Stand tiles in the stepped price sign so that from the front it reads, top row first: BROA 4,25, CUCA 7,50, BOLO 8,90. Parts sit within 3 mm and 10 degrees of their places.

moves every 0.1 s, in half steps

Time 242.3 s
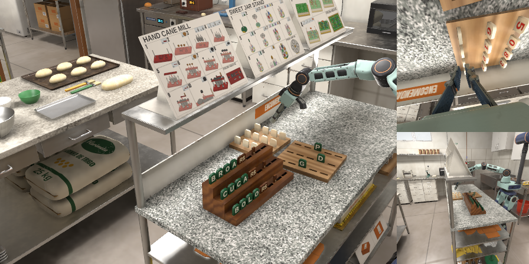C528 R585730711463589528440500420015e678646638

R500522476491524490500e468496491
R501534489496512496500
R501532499
R499520499
hold
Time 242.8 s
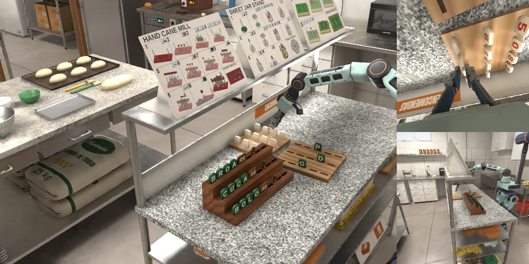C528 R585736709469591528433500425015e673646637

hold
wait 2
R501508501500500500510
R503518503
R501524504
R500524503
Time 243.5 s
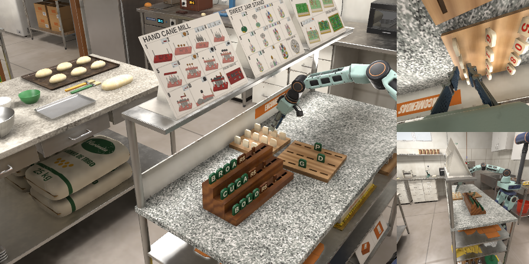C528 R585739709469591528433500425025e672648637

R500520500
R501516499
R500512500
hold
R500502500
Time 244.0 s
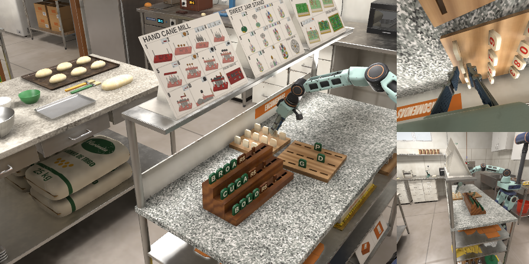C528 R585743709469591528433500425025e672650638

hold
hold
hold
R500500500500500500475
hold
hold
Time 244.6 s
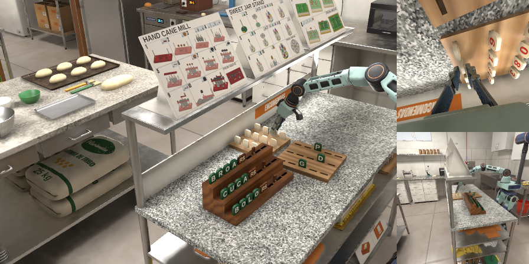C528 R585743709469591529433500425015e672650638

hold
hold
hold
R500492500
R500476500
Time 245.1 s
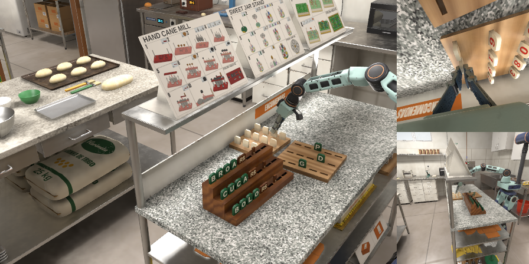C528 R585743709469591529433500425008e672650638

R500452500
R500430500
R498428480499508499500e508452488
R496438450497526500500
R493458420499540499500
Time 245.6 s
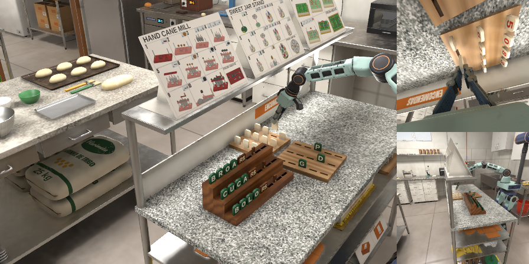C528 R585727704471591531427500432008e674637634

R494478403499548499500
R496492396499552499500
R496494394499554499500
R496492394499556499500e444452435
R493492393499556499500e448466439
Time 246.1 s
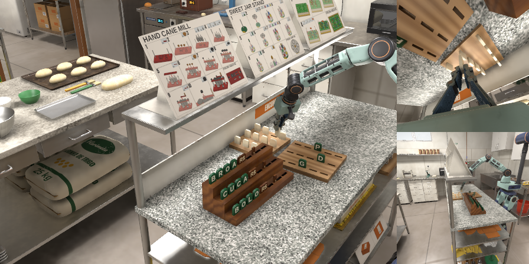C528 R583723676488590541404499473008e661616617

R494494395499554499500e448478442
R494494392499556499500e448486445
R494494392499556499500
R494492395499554499500
R493492391499554499500
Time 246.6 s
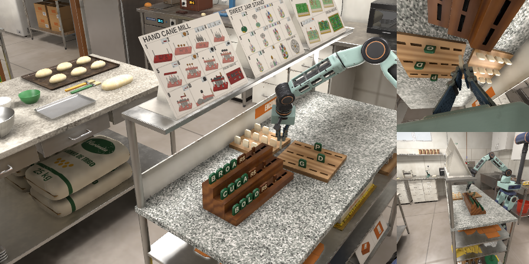C528 R582721648510591541403499524008e648612601

R493494391499556499500
R493496399499552499500e461514468
R494498409499546499500
R495506429497536500500
R497524457497522500500
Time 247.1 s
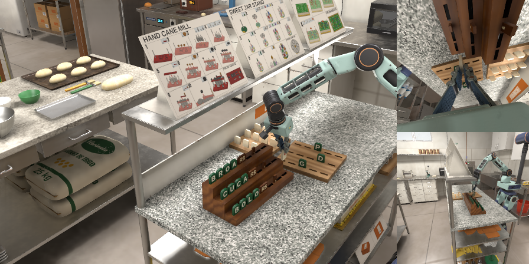C528 R580720622527591533423500563008e638614592

R500530479500512500500
R499522493500504500500
R500512497
hold
hold
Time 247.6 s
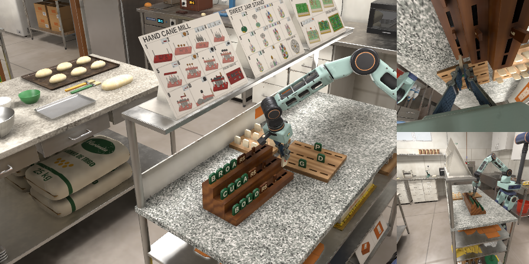C528 R580725620529591531426500568008e636617592

hold
R503510506
R507522510
R507528510
R504528504
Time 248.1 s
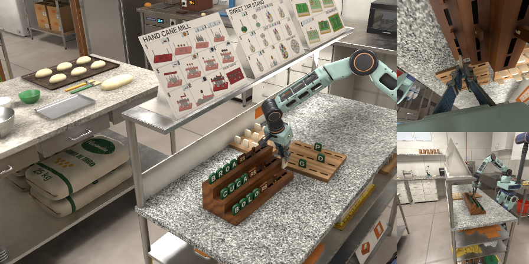C528 R581729621529591531426500567008e635618593

R501528501
R500526500
R500520500
R500514500
R501508499e501506507
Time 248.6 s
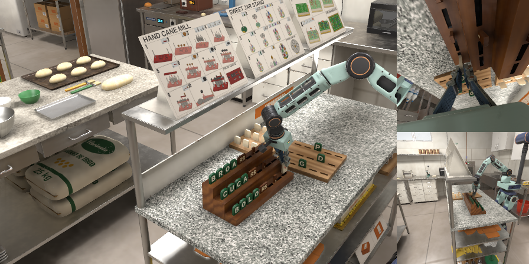C528 R582735622529591531426500567008e633621593

R500504497
R500502500
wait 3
R500500500
hold
hold
R500502500
R500506500
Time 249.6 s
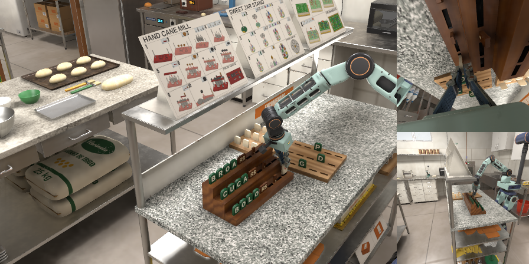C528 R582736621529591531426500567008e634622594

R500510500
R500510500
R500512500
R500512500
R500512500
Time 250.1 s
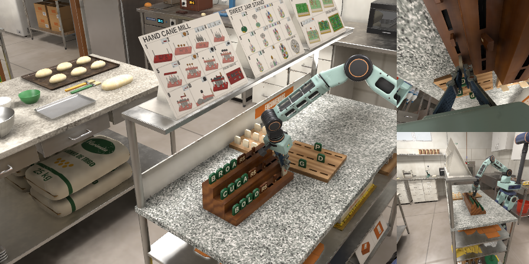C528 R582739621529591531426501567008e633624594

R500510500
R500512500
R500510500
hold
hold
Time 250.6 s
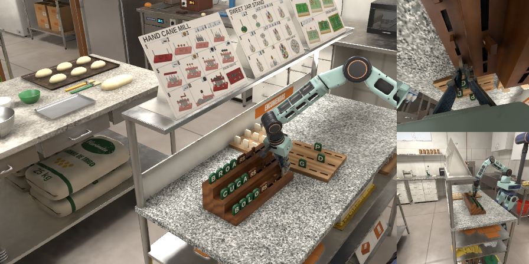C528 R582741621529591531426500567008e632625594

R500504500500500500510
R500504500500500500506
hold
hold
R500492500
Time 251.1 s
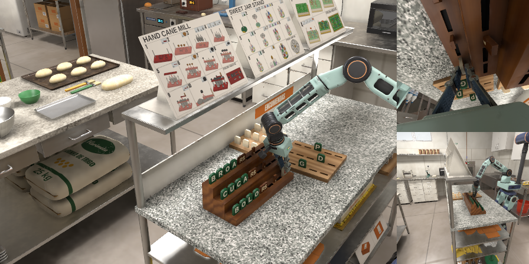C528 R582741621529591531426500567014e632625594

R500476500
R499456501
R498434504500498500500
R496428520500490500500e527466503
R490434549501472499500
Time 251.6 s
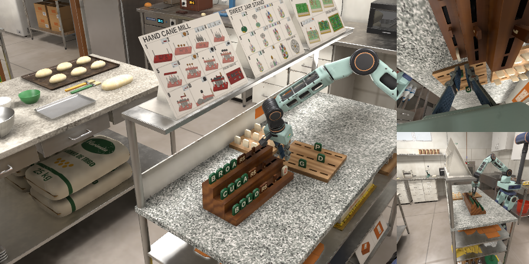C528 R581726624526591533422500563014e636618593

R483448574503458497500
R478462587503452497500
R477476594504448499500
R476494596503448500500
R477508594503446500500e525510542
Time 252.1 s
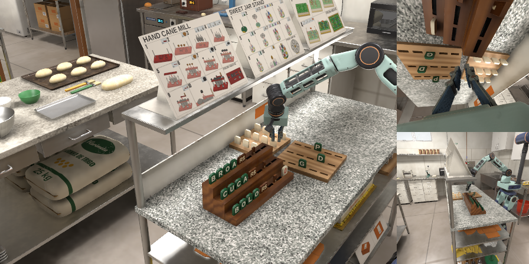C528 R575719649510589544402501520014e643615599

R475516595506446500500e527514545
R477516594504446502500
R475516595504444502500
R475516595505444503500
R475518595504446504500
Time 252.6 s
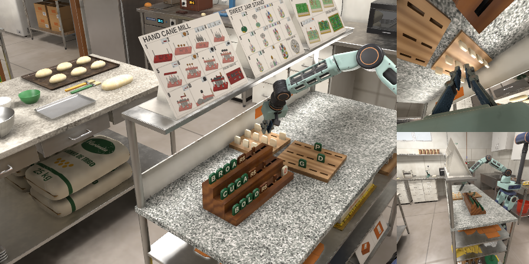C528 R569724675486588546405501469014e650621613

R475516595503446503500
R475516595503444503500
R475518592504446504500
R479518584504452504500
R485524564504464504500
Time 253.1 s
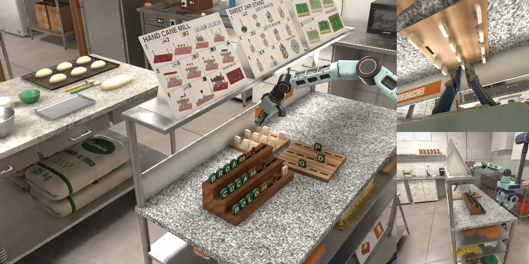C528 R563728697466587537427501431014e658640629

R494536535503480503500e511560525
R497536508
R497526500
R499514499
hold
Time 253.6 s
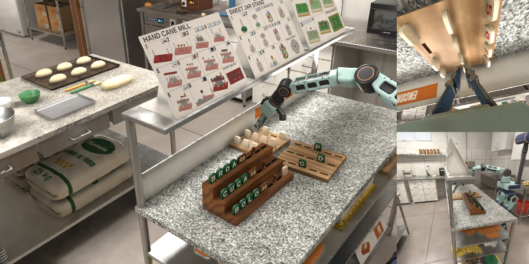C528 R562735701462586534434501425014e659649632

hold
hold
R500508500499500501511
R499518499
R500530500500500500500
R499536499
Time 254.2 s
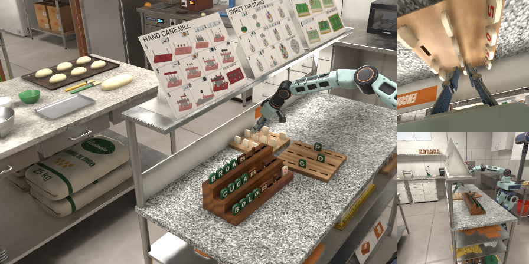C528 R562737701462586534434500425025e659651632

R500532500
R501520501
R500510500
R500506500
hold
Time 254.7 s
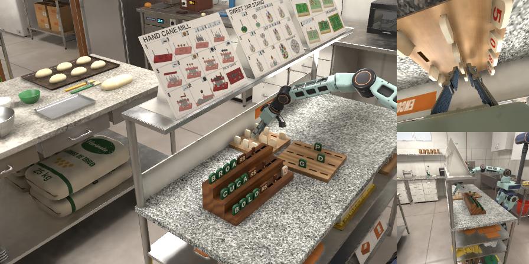C528 R562744701462586534434500425025e658654632

hold
R500500500
hold
R500500500500500500475
hold
hold
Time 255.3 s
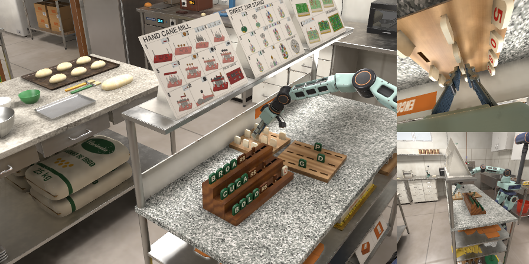C528 R562744701462586534434500425017e658654632

hold
hold
hold
R500496500
R500484500
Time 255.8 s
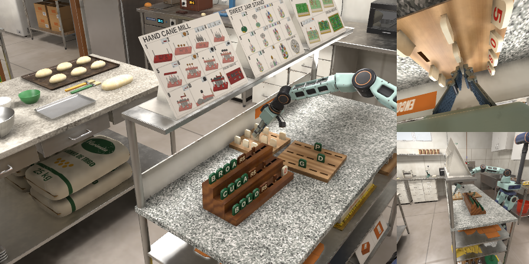C528 R562744701462586534434500425008e658654632

R500466500
R500442500
R500426494500502500500
R503432468500516500500e504432483
R506446438499532499500
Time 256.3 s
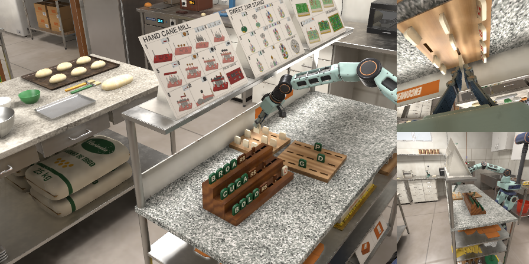C528 R562729699463586536430500429008e660642630

R509458414499542499500
R513468407499548499500
R515472406499550499500
R515470406499550499500e463444431
R514468404500550497500e464458436
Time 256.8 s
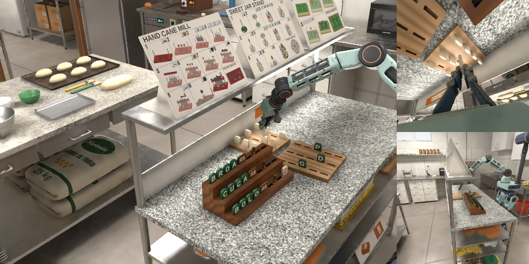C528 R566718672483586549405499469008e652619613

R514470404499550496500
R512472403499552499500
R512476403499552499500
R512484400499552499500
R514496399499552499500
